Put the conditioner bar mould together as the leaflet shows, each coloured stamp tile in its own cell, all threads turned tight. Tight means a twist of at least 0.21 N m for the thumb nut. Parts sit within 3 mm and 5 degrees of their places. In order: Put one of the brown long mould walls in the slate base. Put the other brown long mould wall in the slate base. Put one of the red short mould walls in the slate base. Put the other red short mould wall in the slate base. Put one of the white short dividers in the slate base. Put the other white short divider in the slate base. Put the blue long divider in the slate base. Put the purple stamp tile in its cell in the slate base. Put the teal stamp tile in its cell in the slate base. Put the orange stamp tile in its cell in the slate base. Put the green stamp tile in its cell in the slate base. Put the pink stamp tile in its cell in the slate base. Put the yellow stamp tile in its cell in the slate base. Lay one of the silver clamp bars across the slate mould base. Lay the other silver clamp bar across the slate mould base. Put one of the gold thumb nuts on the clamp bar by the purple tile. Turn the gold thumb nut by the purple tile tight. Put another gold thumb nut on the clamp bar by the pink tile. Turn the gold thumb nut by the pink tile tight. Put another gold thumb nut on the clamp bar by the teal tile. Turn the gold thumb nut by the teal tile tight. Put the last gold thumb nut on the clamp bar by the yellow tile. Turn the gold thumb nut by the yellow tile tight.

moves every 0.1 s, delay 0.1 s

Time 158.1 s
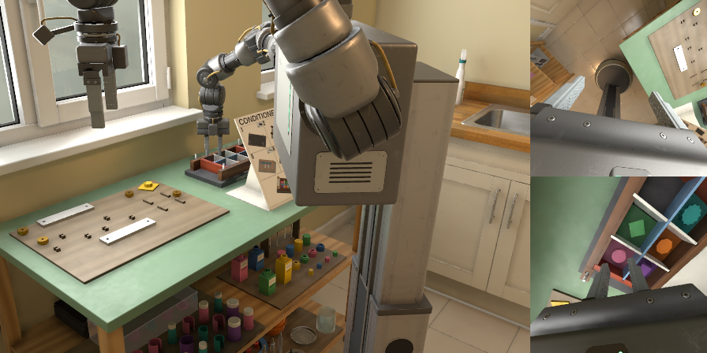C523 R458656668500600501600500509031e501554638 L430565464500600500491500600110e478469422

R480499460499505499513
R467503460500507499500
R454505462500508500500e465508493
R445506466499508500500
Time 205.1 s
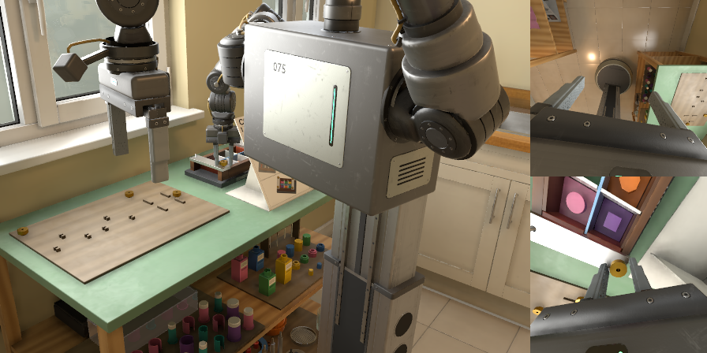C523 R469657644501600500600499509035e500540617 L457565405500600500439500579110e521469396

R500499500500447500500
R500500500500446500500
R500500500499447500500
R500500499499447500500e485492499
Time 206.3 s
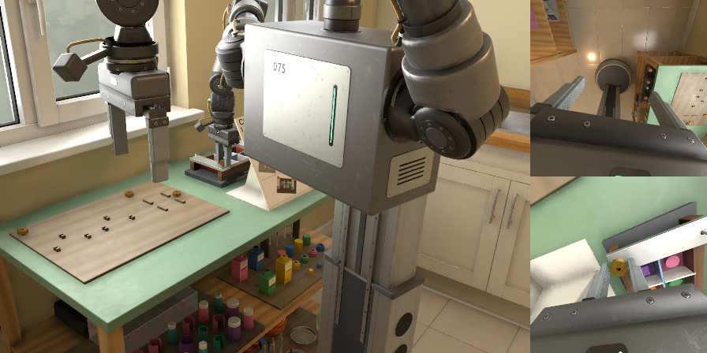C523 R469657644500600500433500575027e488532616 L457565405500600500439500579110e521469396

hold
R500500499500500500492
R500500499500512500500
R500500499500534500500
R500500500500548500500e518511501
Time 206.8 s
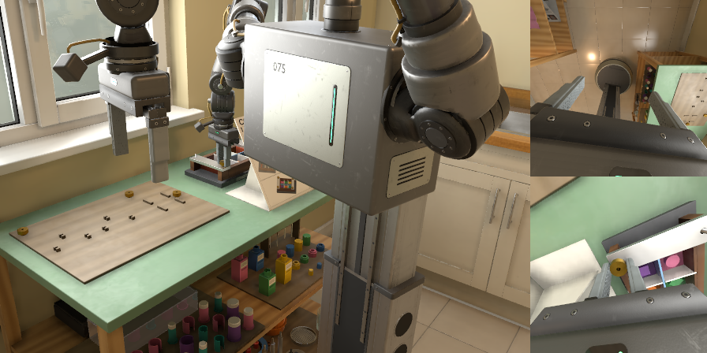C523 R469657644500600500439500579026e489533616 L457565406500600500439500579110e521469396

R500500500500553500500
R500500500500553501500
R500500500500554501500
R500500500500553500500
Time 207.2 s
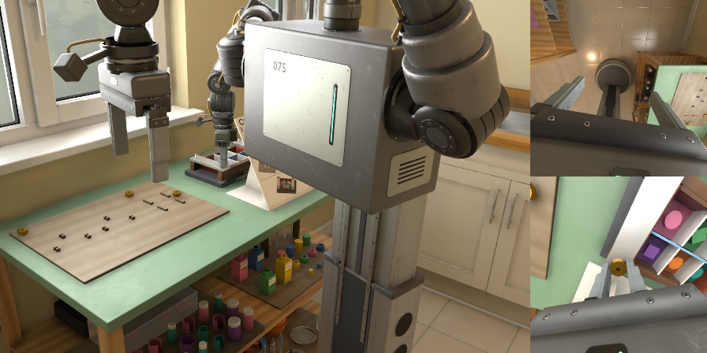C523 R469657644501600500511500599026e496537617 L457565406500600500439500579110e521469396

R500500500500553500500e519515498
R500500500501553500500
R500500500501554500500
R500500501501554500500
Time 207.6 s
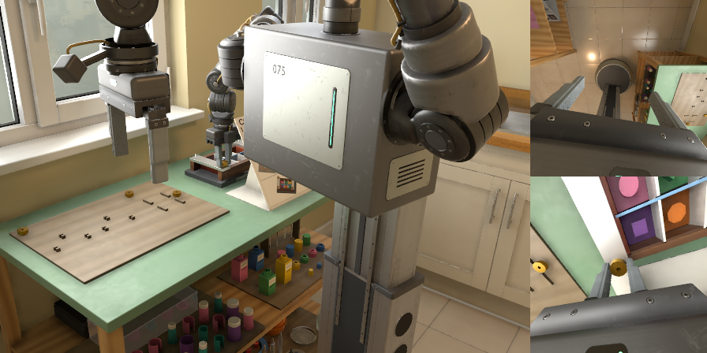C523 R469657644501600500580500560026e504543616 L457565406500600500439500579110e521470397

R500500501501553500500
R501500501501553500500e512519498
R501500501500553500500
R501500501500553500500e505510498
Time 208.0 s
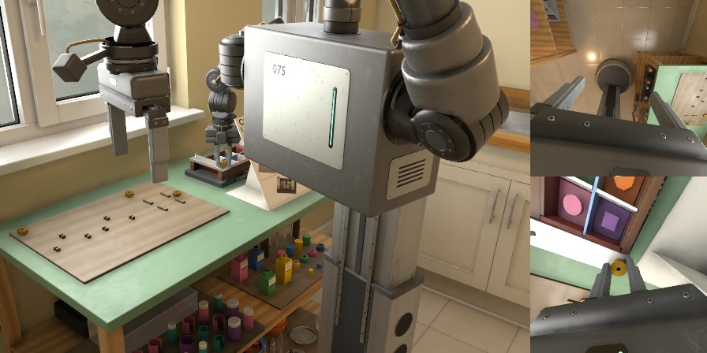C523 R469657644501600500599499483026e509551615 L457565405500600500439500579110e521470396

R501500501501553500500e500500500
R501500500501553500500e501500500
R501500500501553500500e502502500
R501500500500541500500
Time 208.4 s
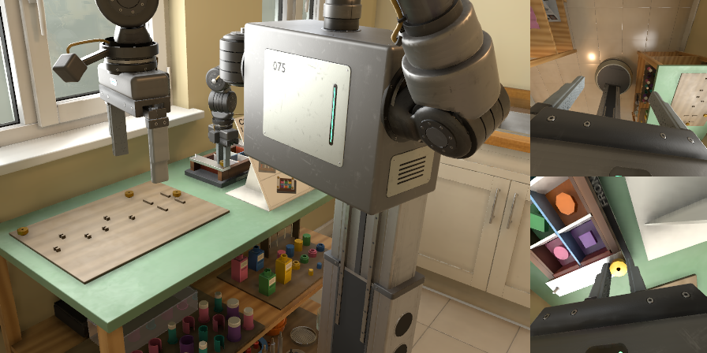C523 R468657644500600500555500417026e510553615 L457565405500600500439500579110e521469396

R502500500500520500500
hold
hold
hold
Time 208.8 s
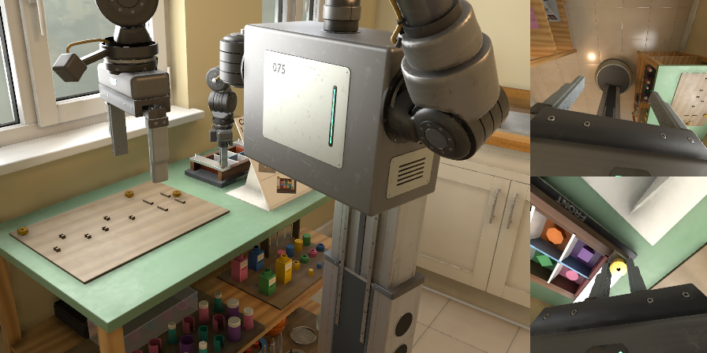C523 R468657644500600500520500402026e511554615 L457565405500600500439500579110e521469396

R502500500500500500510
R502500500500500500509
hold
R500500500
R499500500500487500500
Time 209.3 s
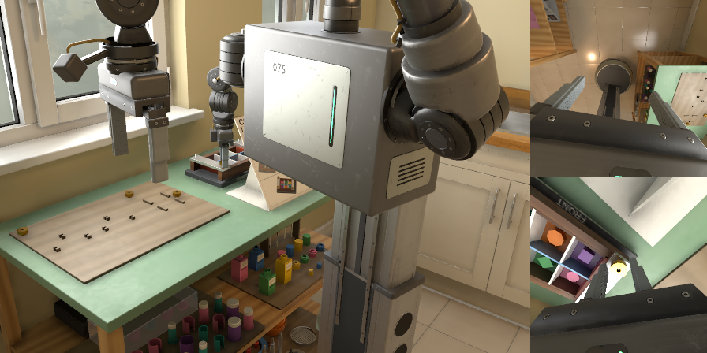C523 R469657644500600500520500402036e511554615 L457565406500600500439500579110e521469396

R499500500500466500500
R500500499500451500500
R500499499500447500500
R500499500500447500500
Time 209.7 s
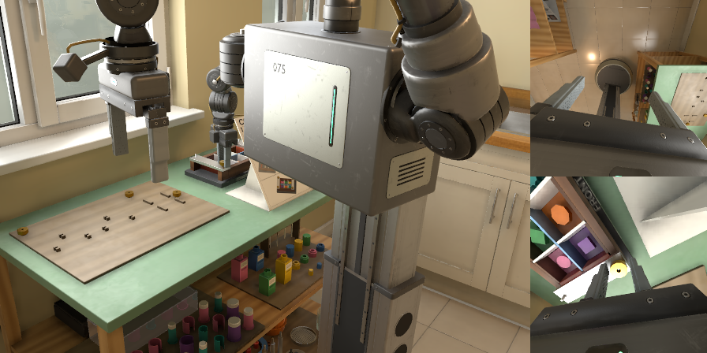C523 R469657644500600500560500420035e509550615 L457565406500600500439500579110e521469396

R500500500500447500500
R500500500500447500500
R500500500500447500500
R500499500500447500500
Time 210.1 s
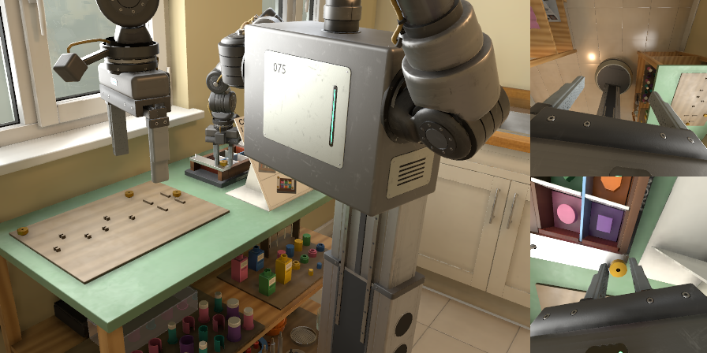C523 R469657644501600500599499489035e503543616 L457565406500600500439500579110e521469396

R500499500500447500500
R501500500500447500500
R500500499499446500500
R500499500500447500500
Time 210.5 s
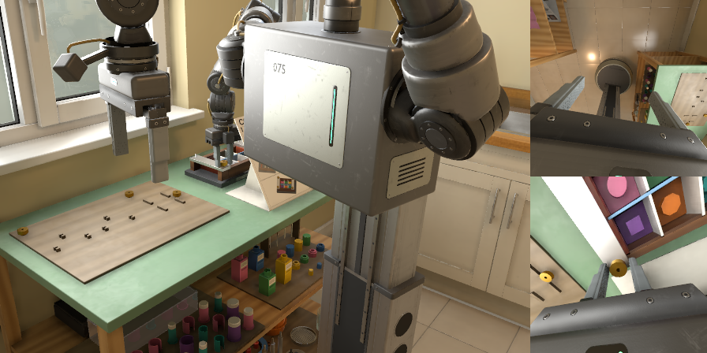C523 R469657644501600500576499565035e495536617 L457565405500600500439500579110e521469396

R500500500500448501500e484492500
R501500500499448500500e488496500
R501500500500446500500e497499500
R500499500500446500500e500500500
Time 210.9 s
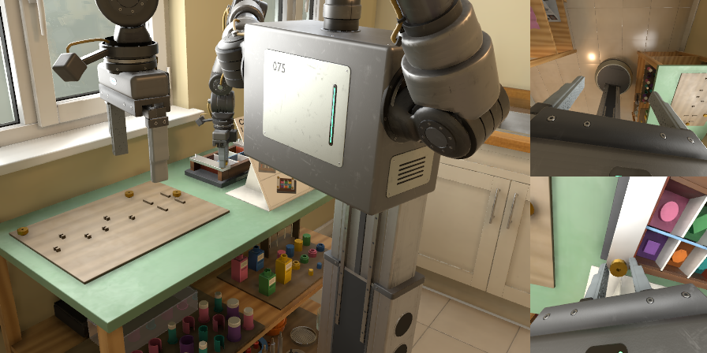C523 R469657644501600500506500600035e487533616 L457565405500600500439500579110e521469396

R500499500500447500500e501500500
R500500500500460500484
R500500500500481500500
R500500499500495500500
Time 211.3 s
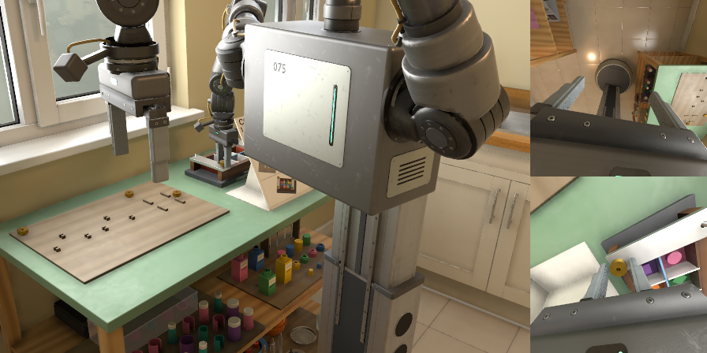C523 R469657644500600500437500577034e487532616 L457565406500600500439500579110e521469396

hold
R500500499499513500500
R500500500500534500492
R500500500500549500500e521508500
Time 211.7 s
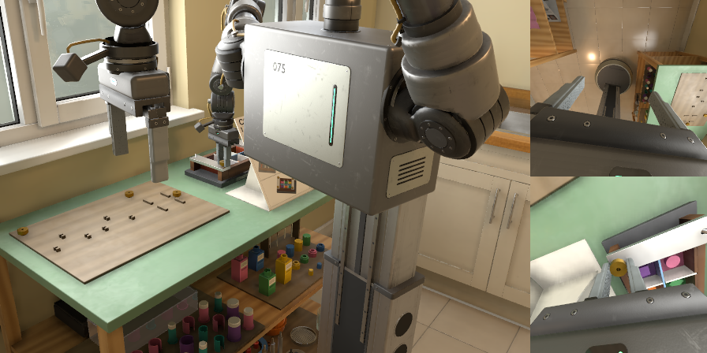C523 R469657644501600500439500579027e487532616 L457565406500600500439500579110e521469396

R500500500500553501500
R500500500501553501500
R500500500500553500500
R500500500500553500500e520513499
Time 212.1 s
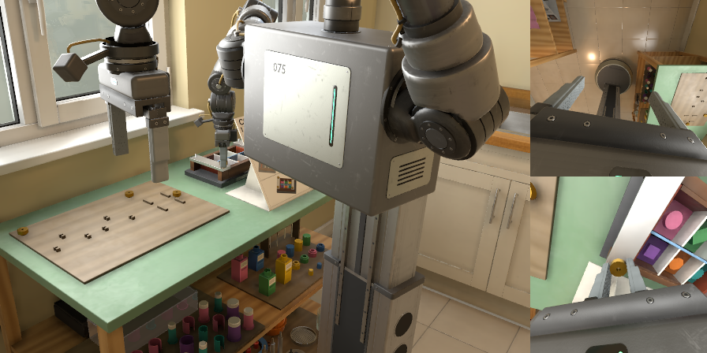C523 R469657644500600500512500599026e495537617 L457565406500600500439500579110e521469396

R500500500501554500500
R500500500501554500500
R500500501501553500500
R500500501501553500500
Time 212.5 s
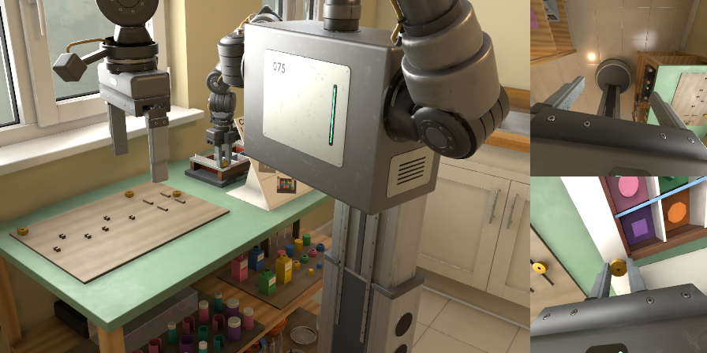C523 R469657644500600500580500560026e503543616 L457565406500600500439500579110e521469396

R500500501501553500500e514519498
R501500501500554500500
R501500501500554500500
R501500501501553500500e506509498
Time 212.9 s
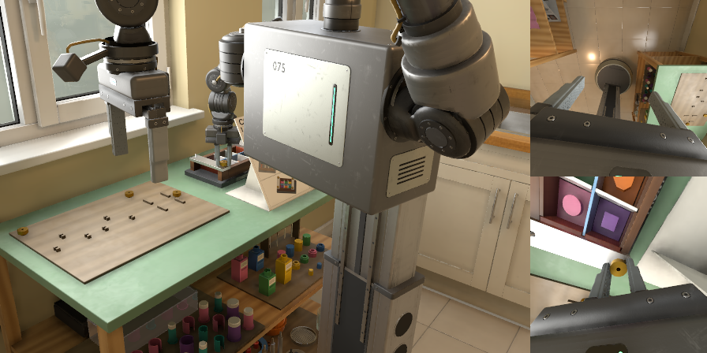C523 R469657644500600500598500482026e508550615 L457565405500600500439500579110e521469396

R501500501501553500500e504507499
R501500500500553500500e501502500
R501500500500554500500e500499500
R501500500501541500500e499498501
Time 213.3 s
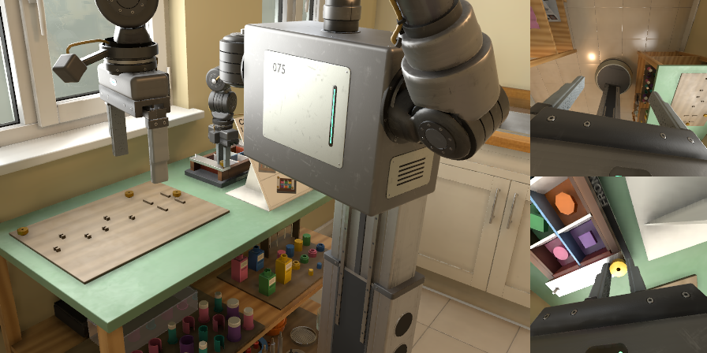C523 R468657644500600500555500417026e510553615 L457565405500600500439500579110e521469396

R501500500500520500500
hold
hold
hold
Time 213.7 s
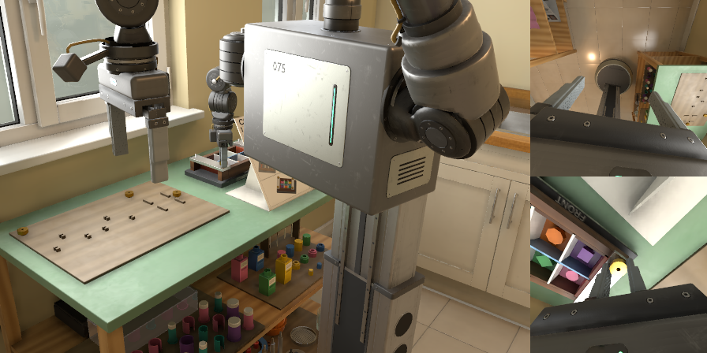C523 R468657644500600500520500402026e510553615 L457565405500600500439500579110e521469396

R502500500500499500510
R502500500500499500509
hold
hold
R500500500500500500500
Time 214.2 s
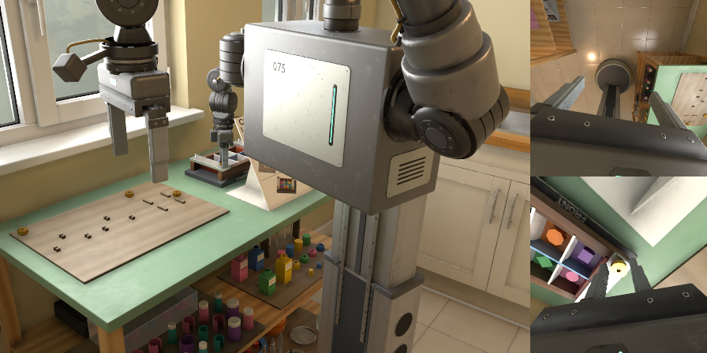C523 R469657644500600500520500402035e511553615 L457565406500600500439500579110e521469396

hold
R499500499500488500500
R499500500500466500500
R500499500500451500500
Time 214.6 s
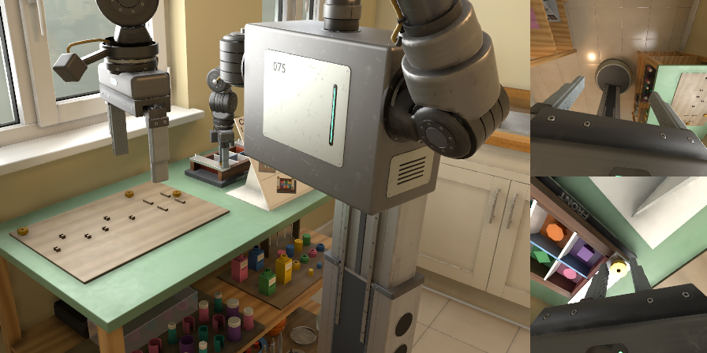C523 R469657644500600500534500406035e510552615 L457565406500600500439500579110e521469396

R500499500500447500500
R500500500500448500500
R500500499500447500500
R501499500500447500500
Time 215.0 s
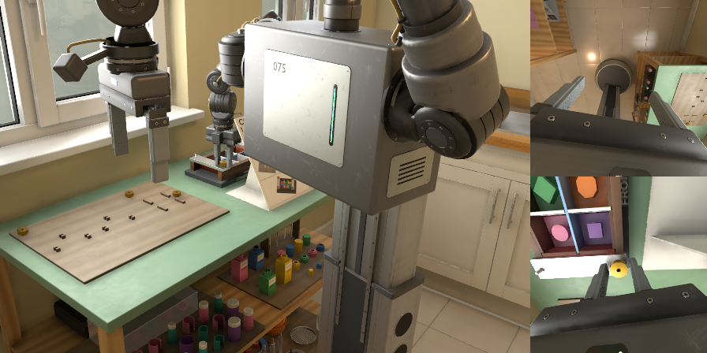C523 R469657644500600500591500459035e505545616 L457565405500600500439500579110e521469396

R500499500500447500500
R500500500500447500500
R500500500500447500500e485490501
R500500500500447500500
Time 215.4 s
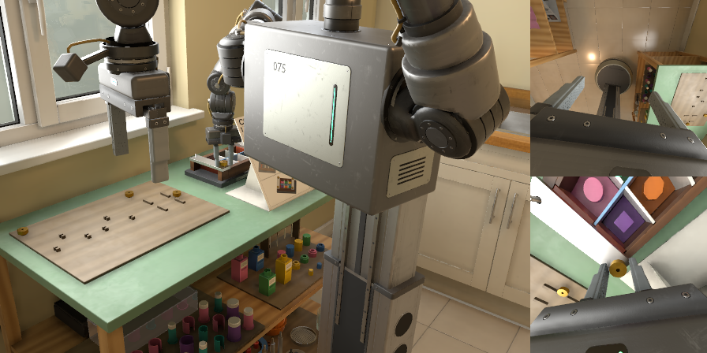C523 R469657644501600500592499538035e497538617 L457565405500600500439500579110e521469396

R501500500500446500500
R500499499500446500500
R500499499500447500500e485491499
R500500500499447500500e493496499
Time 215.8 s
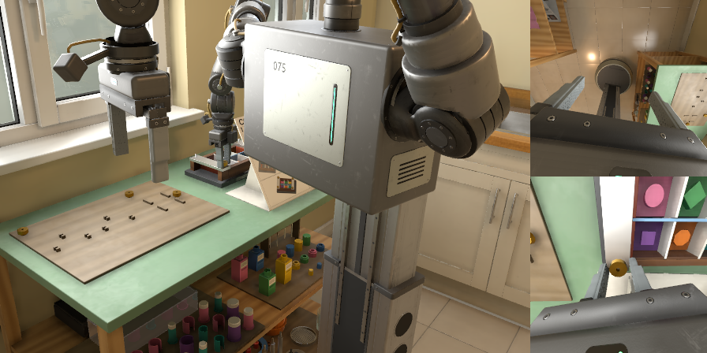C523 R469657644501600501535499594035e489534616 L457565406500600500439500579110e521469396

R500500500499448500500e501501500
R501499501500447500500e503500500
R501500500500447500500e500500500
R500500500500459500484e501501500
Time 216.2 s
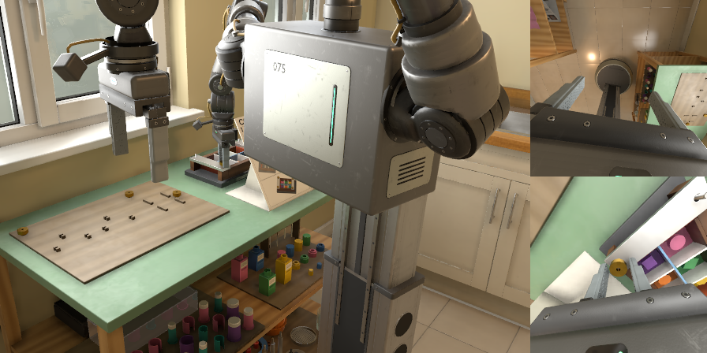C523 R469657644501600500456500590035e488533616 L457565406500600500439500579110e521469396

R500500500500481500500
hold
R500500499
R500500499500513500500
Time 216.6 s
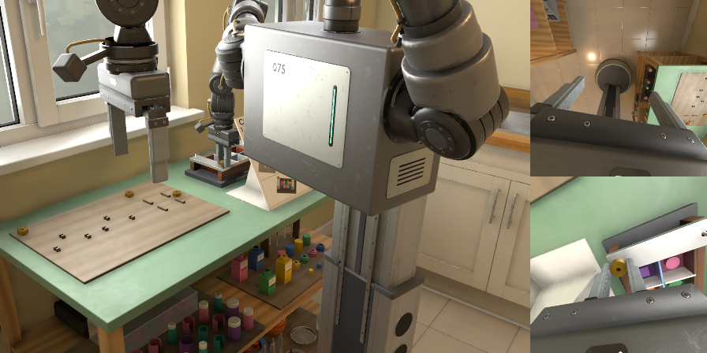C523 R469657644500600500433500574027e488533616 L457565405500600500439500579110e521469396

R500500499500534500492
R500500499500549500500
R500500500500553501500e522512500
R500500500500552501500
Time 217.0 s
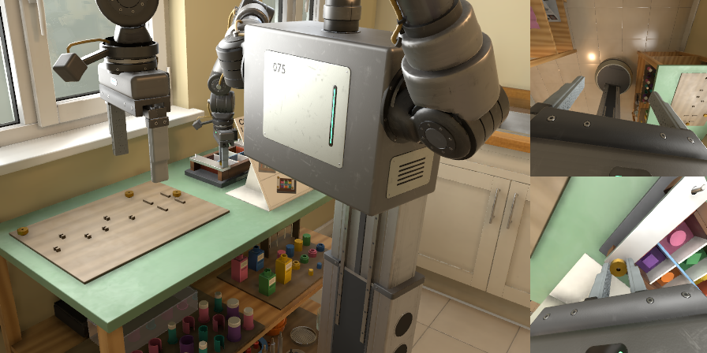C523 R469657644501600500482500598026e492535617 L457565406500600500439500579110e521469396

R500500500500553501500
R500500500500554500500
R500500500500554500500e519516498
R500500500501553500500 Le500499500
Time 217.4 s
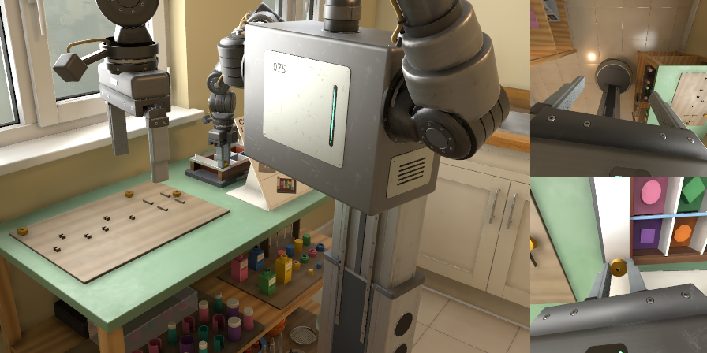C523 R469657644501600500558500581026e500540617 L457565406500600500439500579110e521469396

R500500501501554500500
R500500501501553500500
R500500501501553500500
R501500501500553500500e512519497
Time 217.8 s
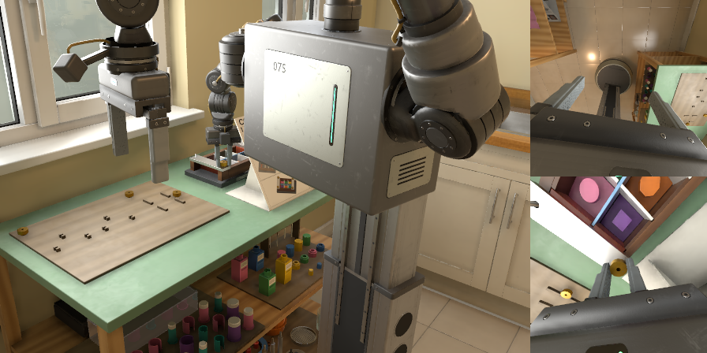C523 R469657644501600500599499513026e506547616 L457565405500600500439500579110e521469396

R501500501500554500500e509515497
R501500501501554500500e504508499
R501500501501553500500e502501499
R501500500501552500500e501500500
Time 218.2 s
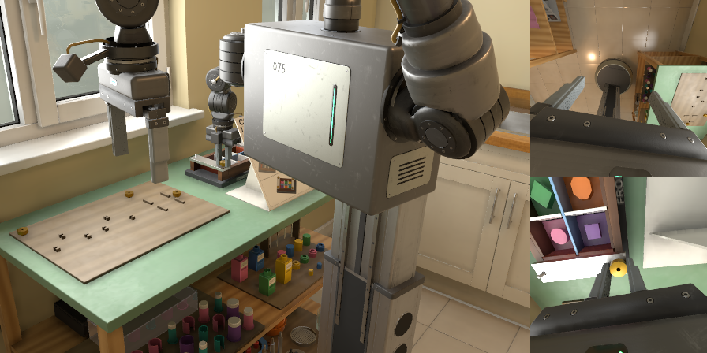C523 R468657644500600500577500437026e510553615 L457565405500600500439500579110e521469396

R501500500500553500500e501502500
R501500500500541500500
R502500500500520500500
hold
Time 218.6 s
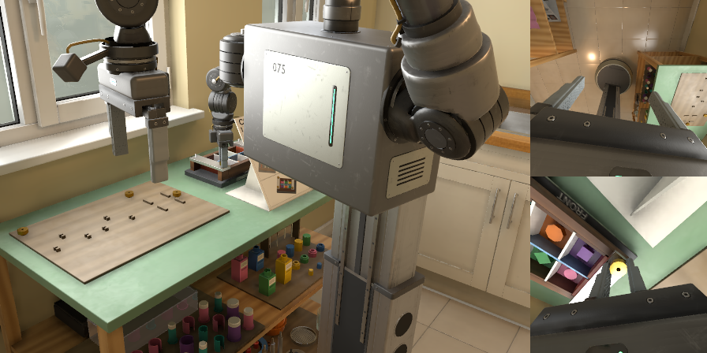C523 R468657644500600500522500402026e511554615 L457565406500600500439500579110e521469396

hold
R502500500500499500510
R502500500500499500509
hold
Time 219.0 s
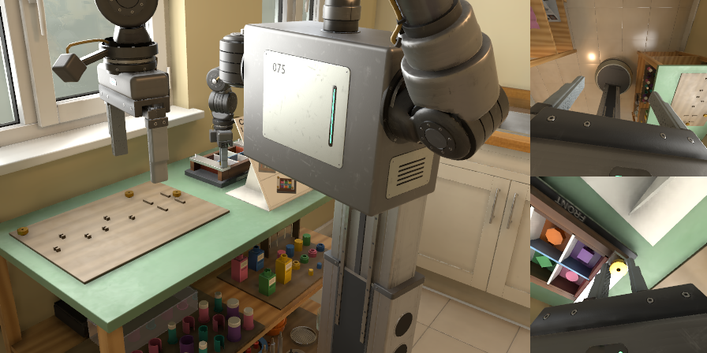C523 R469657644500600500520500402036e511555615 L457565405500600500439500579110e521469396

hold
R499500500500496500500
R499500500500477500500
R500499500500457500500
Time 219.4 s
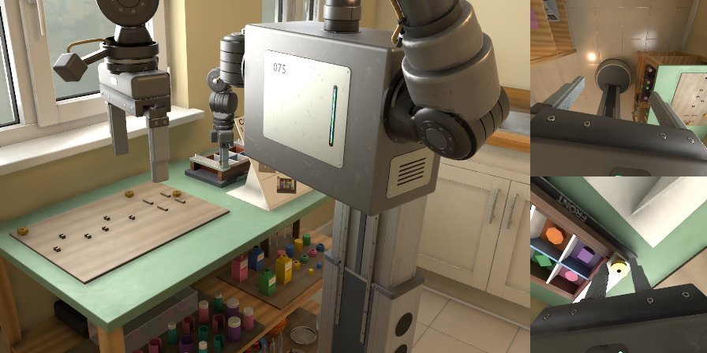C523 R469657644500600500527500404035e511555615 L457565406500600500439500579110e521469396

R500499499500448500500
R500500499500447500500
R500500500500447500500
R500499500500446500500
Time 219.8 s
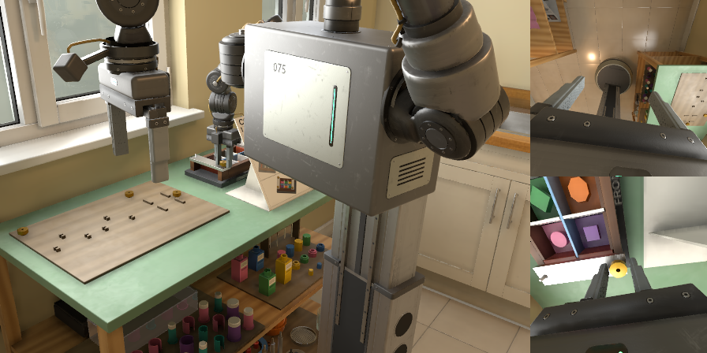C523 R469657644500600500587500450035e507548616 L457565405500600500439500579110e521469396

R500500500500447500500
R500500500500447500500
R501499500500447500500
R501499500500447500500
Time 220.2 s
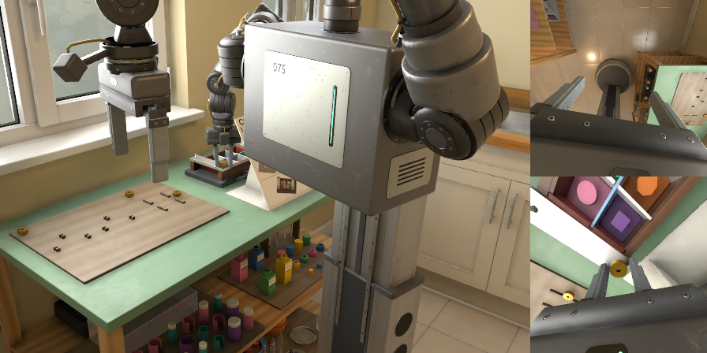C523 R469657644501600500596499529035e500541617 L457565406500600500439500579110e521469396

R500500500500447500500e486488500
R500500500500447500500
R500500500500447500500
R500500500499446500500
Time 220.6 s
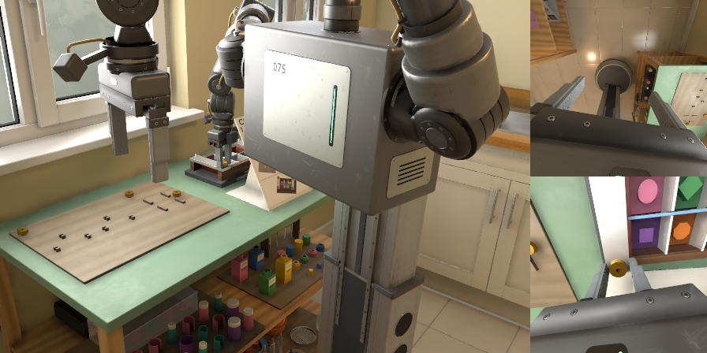C523 R469657644501600500545499589035e492535617 L457565405500600500439500579110e521469396

R500499499499446500500e492497500
R500499500500447501500e503500500
R501500500500448501500e503500500
R501500500500451500485e498499500
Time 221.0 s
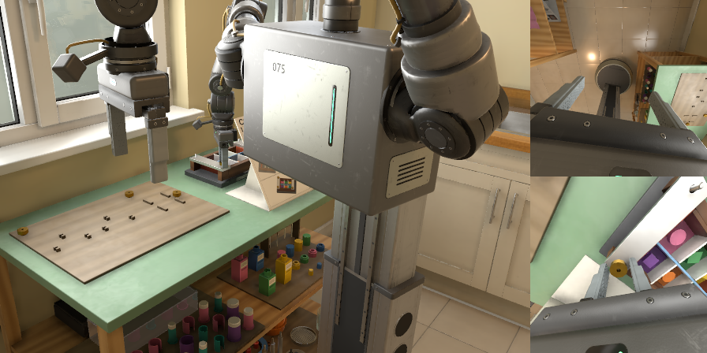C523 R469657644500600500465500594035e488533616 L457565406500600500439500579110e521469396

R500500500500469500500
hold
hold
R500500499500504500500
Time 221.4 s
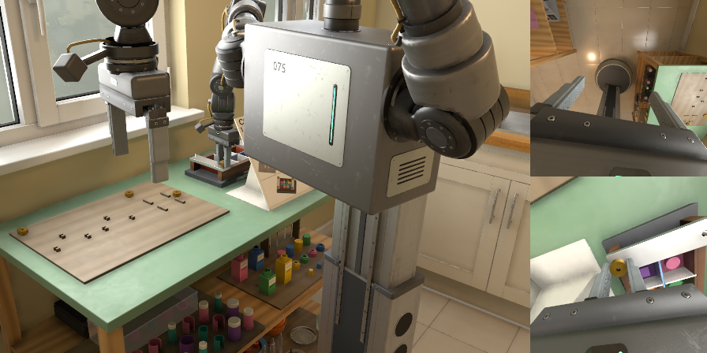C523 R469657644500600500433500575027e487533616 L457565405500600500439500579110e521469396

R500500499500523500492
R500500499500543500500
R500500500500551500500e521510500
R500500500500554500500
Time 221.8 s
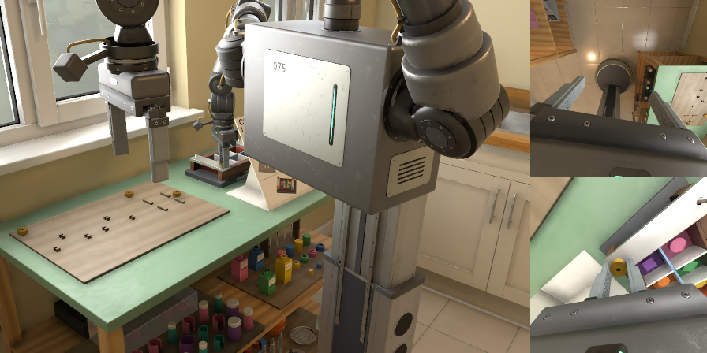C523 R469657644501600500471500596026e490534617 L457565406500600500439500579110e521469396

R500500500500554500500
R500500500500553501500
R500500500501553501500e518515499
R500500500501554500500
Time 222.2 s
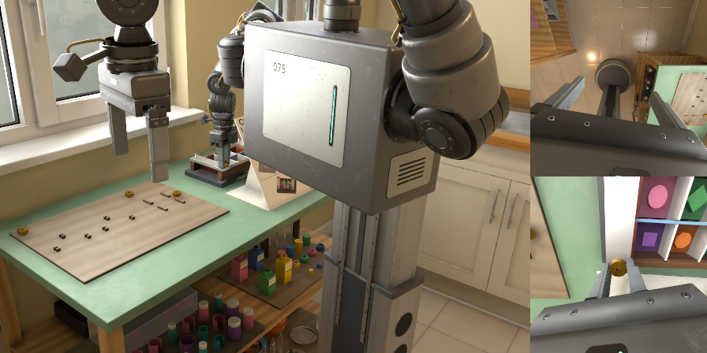C523 R469657644500600500550500587026e498539617 L457565405500600500439500579110e521469396

R500500501500554500500
R500500501500553500500e515518498
R500500501501553500500
R500500501501553500500
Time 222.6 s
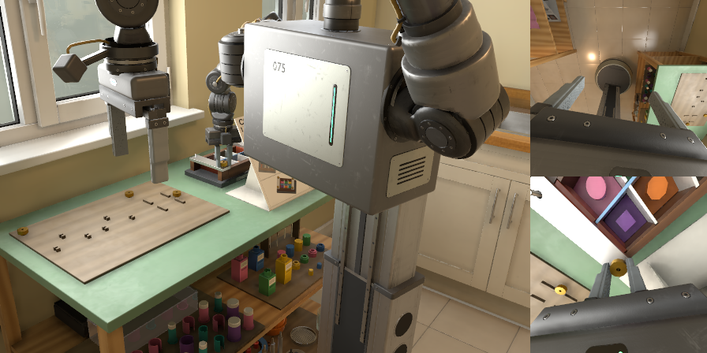C523 R469657644501600500597500523026e505546616 L457565405500600500439500579110e521469396

R501500501501553500500
R501500501501553500500
R501500501501553500500e506510498
R501500501501554500500e502503499
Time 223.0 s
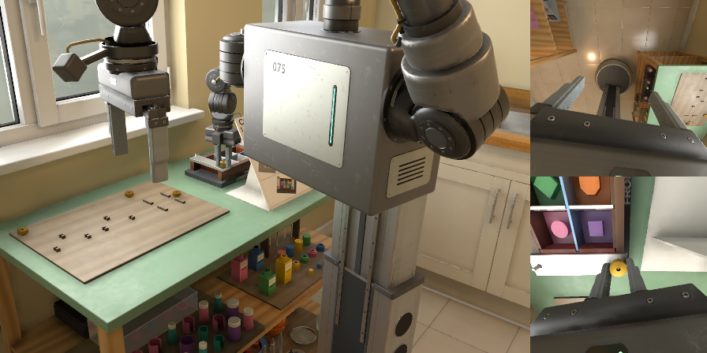C523 R468657644501600500584499445026e510553615 L457565405500600500439500579110e521469396

R501500501501554500500e500500500
R501500500500550500500e499497500
R502500500500530500500
R502500500500510500500
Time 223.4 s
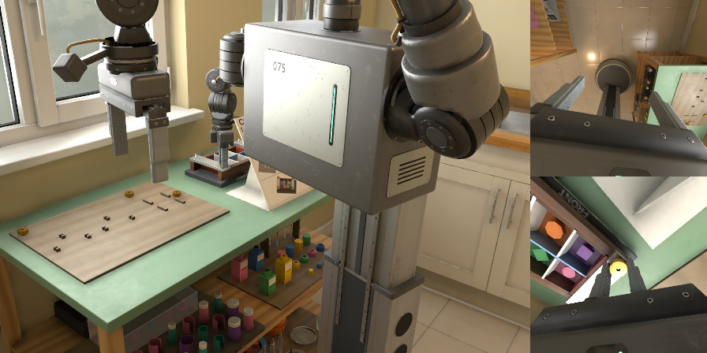C523 R468658644500600500524500403026e510554615 L457565405500600500439500579110e521469396

hold
hold
R502500500500500500510
R502500500500500500509
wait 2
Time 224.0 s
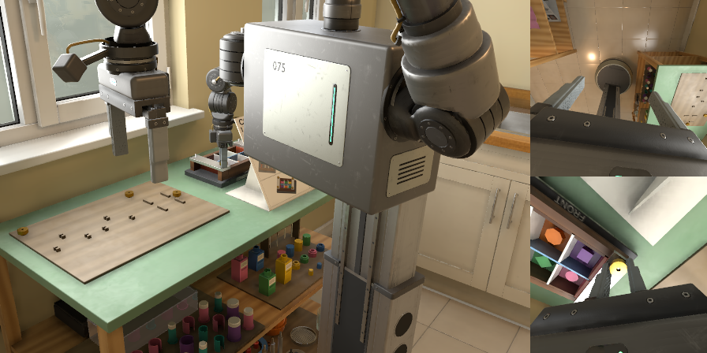C523 R469658644500600500519500402032e510554615 L457565405500600500439500579110e521469396

R500500500500487500500
R499500500500464500500
R499500500500449500500
R500499500500446500500
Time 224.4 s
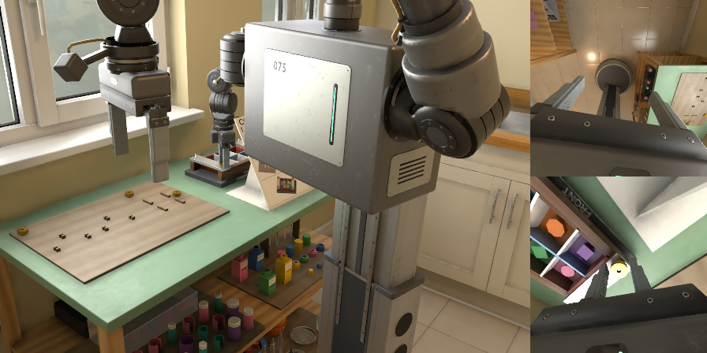C523 R469658644500600500544500410035e509552615 L457565406500600500439500579110e521469396

R500499499500446500500
R500499499500446500500
R501499500500445500500
R500500500500445500500
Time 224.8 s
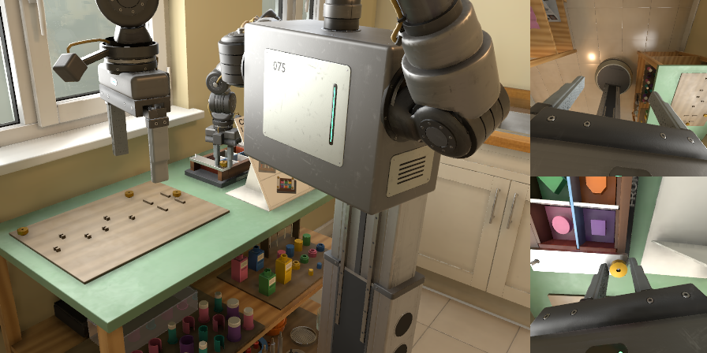C523 R469658644501600500596499471035e503544616 L457565406500600500439500579110e521469396

R500500500500445500500e486488501
R500500500500445500500
R500499500500446501500
R501499500499445500500
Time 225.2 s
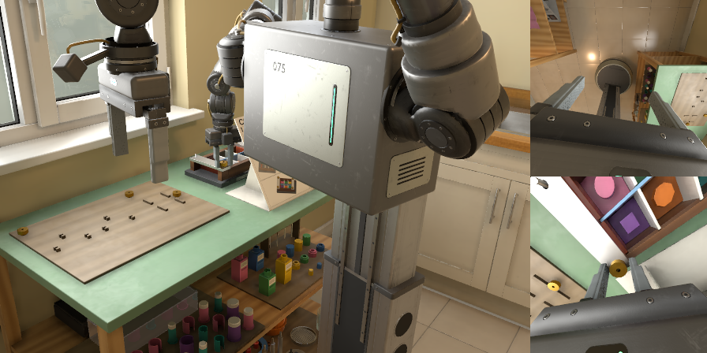C523 R469658644501600500585499552035e496538617 L457565406500600500439500579110e521469396

R501500500500445500500
R500500500500446500500e486495500
R500500500500445500500e496499500
R500500500500446500500e500500500
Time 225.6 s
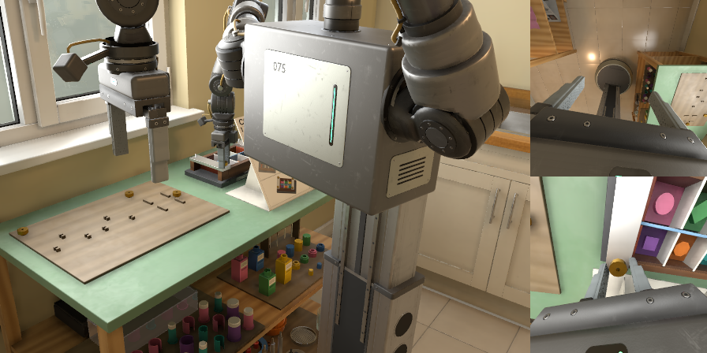C523 R469658644501600500518500598035e488533616 L457565405500600500439500579110e521469396

R501499500500445500500e500499500
R500499500499446500500e500500500
R500500499499446500500e493499500
R500500500500445500500
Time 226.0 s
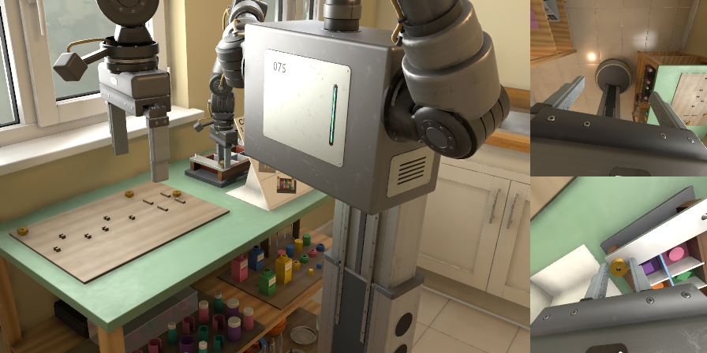C523 R469658644500600500439500579035e488533616 L457565406500600500439500579110e521469396

R500500500500458500484e489496499
R500500499500480500500
hold
hold
